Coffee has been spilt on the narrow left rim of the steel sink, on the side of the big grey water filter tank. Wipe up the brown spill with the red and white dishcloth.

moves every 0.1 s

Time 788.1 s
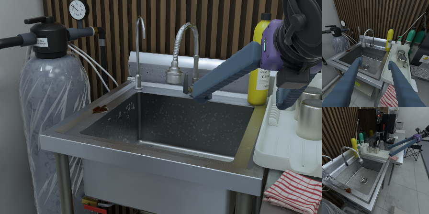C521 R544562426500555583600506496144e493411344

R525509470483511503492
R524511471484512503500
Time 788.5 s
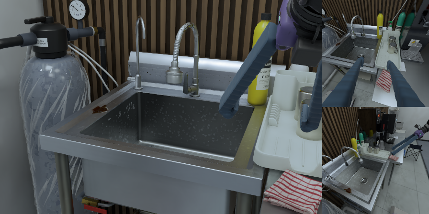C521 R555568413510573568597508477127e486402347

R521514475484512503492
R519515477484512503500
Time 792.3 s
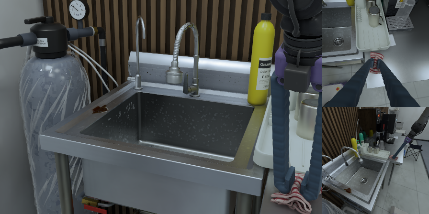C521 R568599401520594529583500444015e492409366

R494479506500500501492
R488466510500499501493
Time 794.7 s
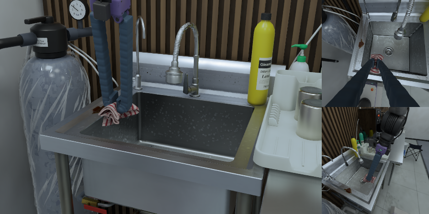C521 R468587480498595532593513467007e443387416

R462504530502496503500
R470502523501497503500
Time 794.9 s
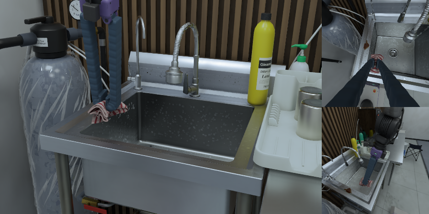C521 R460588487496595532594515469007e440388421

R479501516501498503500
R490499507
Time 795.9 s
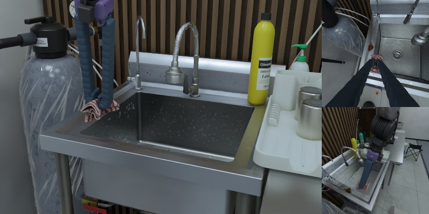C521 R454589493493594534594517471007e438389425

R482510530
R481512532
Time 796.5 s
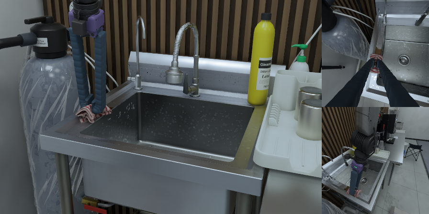C521 R447601510493594532594517471007e434399442

R506508521
R510502526
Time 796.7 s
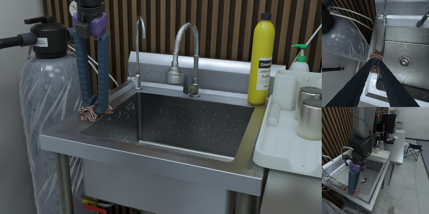C521 R448602515493594533594517471007e435402445

R511500529
R512499531
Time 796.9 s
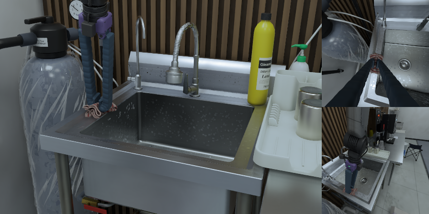C521 R450602521493594532594517471007e436404447

R511499531
R511499530
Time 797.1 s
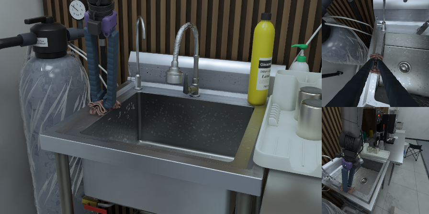C521 R453602527493594532594517471007e436407449

R511499530
R511499531
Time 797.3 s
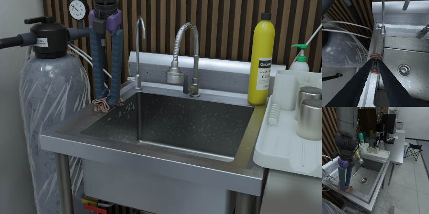C521 R455602534493594532594517471007e436409451

R511499531
R510499531
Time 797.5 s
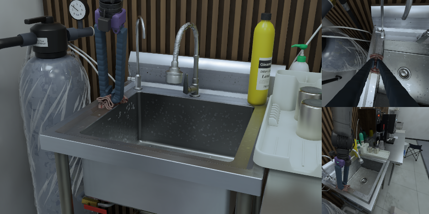C521 R458602540493594532594517471007e437412454

R509499530
R506499524
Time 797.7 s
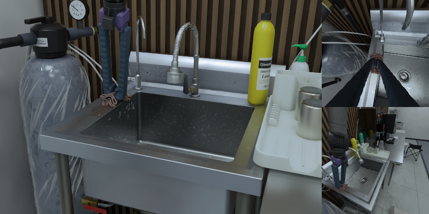C521 R460602546493595532594517471007e437414456

R499499506
R491499486
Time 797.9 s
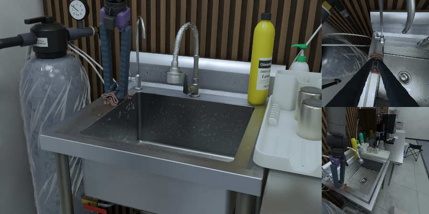C521 R459602546493594532594517471007e437415457

R487499474
R487500470
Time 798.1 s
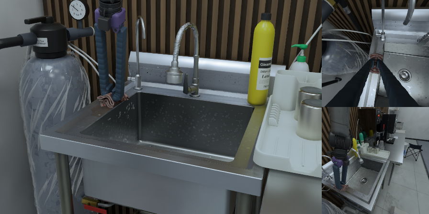C521 R457602541494594534594517471007e436412455

R488500468
R487500468
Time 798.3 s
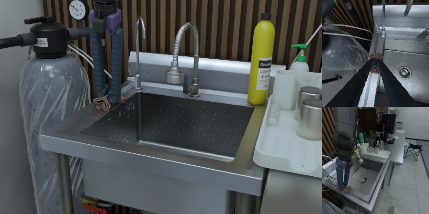C521 R454602534494594534594517471007e436409452

R487500468
R487501468
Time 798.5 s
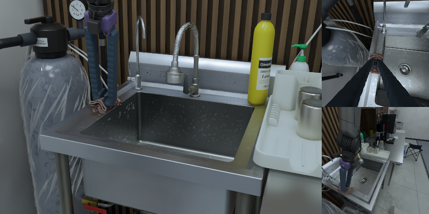C521 R452602528494594534594517471007e435407450

R487500467
R487500467
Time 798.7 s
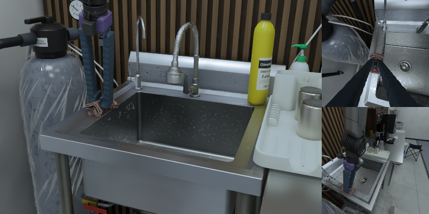C521 R450602522494594534594517471007e435405448

R487501467
R488499467
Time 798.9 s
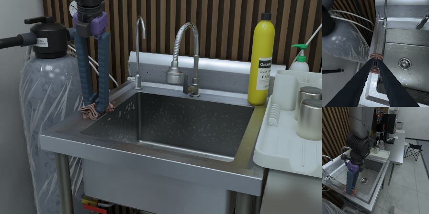C521 R447602515494594534594517471007e434402446

R492489470
R498480472
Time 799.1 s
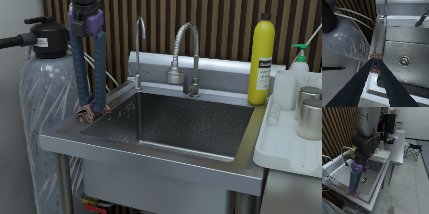C521 R446598510494594534594517471007e434399442

R508475472
R518476470
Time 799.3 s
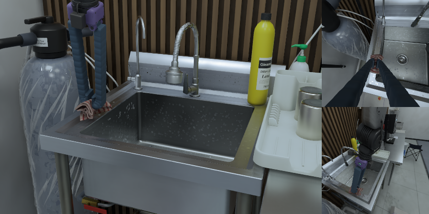C521 R449593504494594534594517471007e434394436

R527481468
R531486468
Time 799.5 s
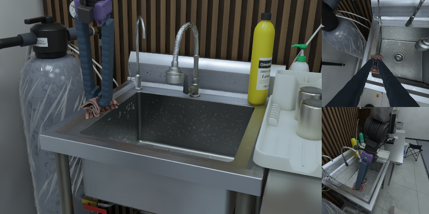C521 R456589497493594534594517471007e437391429

R527490474
R519494481
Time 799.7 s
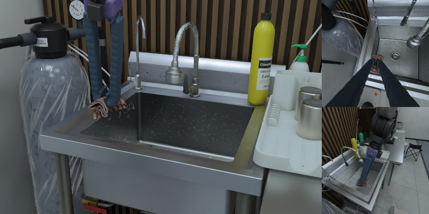C521 R461587492493594534594518471007e440389424

R509497490
hold
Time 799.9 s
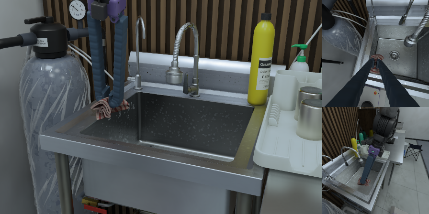C521 R463587490493594534594518471007e442389422

hold
R499499500499500499500
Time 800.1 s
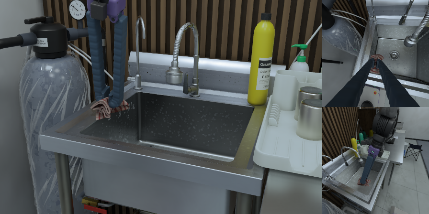C521 R463587490493594533594517471007e441389422

hold
hold
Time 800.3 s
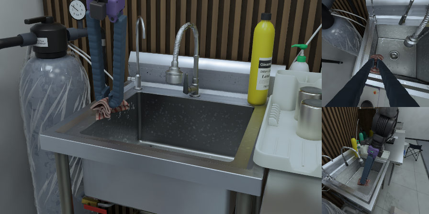C521 R463587490494594533594516471007e441389422

R500498499
R502498498
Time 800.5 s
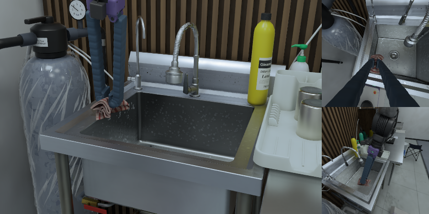C521 R463587490494594533594516471007e441389422

R509497492
R518496484500501500500
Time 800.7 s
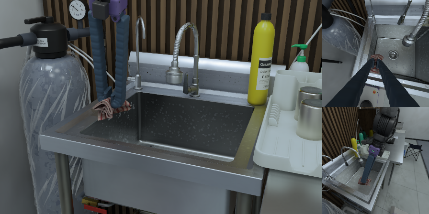C521 R466587488494594533594516470007e442389421

R529494474500503499500
R537493468500503498500
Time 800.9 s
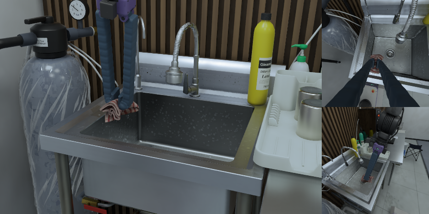C521 R473586482495594533594516468007e445388417

R541494465500503498500
R542495464499504497500
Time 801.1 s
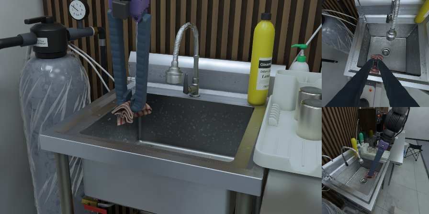C521 R482585474497594534593515466007e449387411

R541495464498504497500
R541494464498503497500
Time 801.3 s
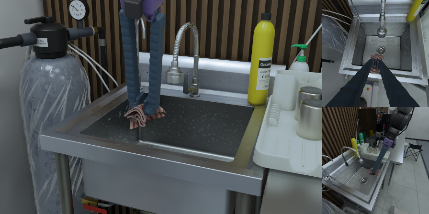C521 R491583466500594533592513464007e452387406

R542495464499504497500
R542496464499504497500
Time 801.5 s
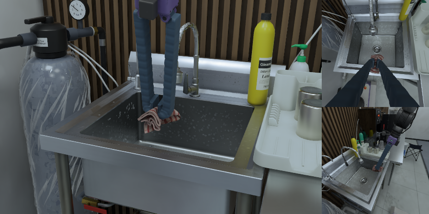C521 R501583458502594534591512461007e456387400

R541496464498504497500
R541496465498504497500
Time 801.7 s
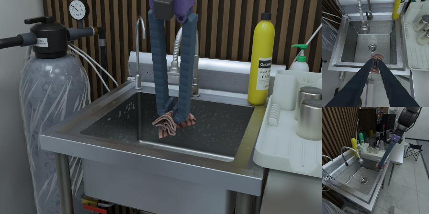C521 R510582450504594533590511459007e459387395

R541496465499504497500
R542497464499504497500
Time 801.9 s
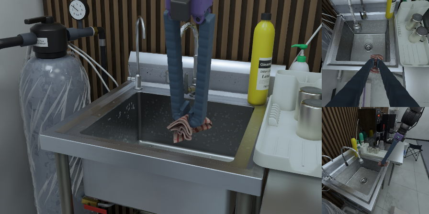C521 R519581443506594533589510456007e463388389

R542497464498504496500
R542497465498504496500
